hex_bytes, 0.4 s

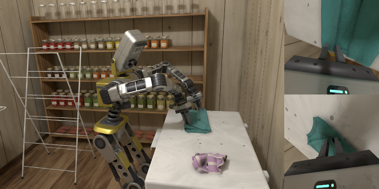R 267 652 1449, 28 91 -31, -61 42 67, 20. L 401 661 1701, 40 91 -12, -87 42 26, 21. Base. Camera 1535, -1 30 95, 100 4 0

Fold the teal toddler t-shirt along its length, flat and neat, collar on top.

8867D76B079C7E77F6CB780087466F7E381D813C6F800800800
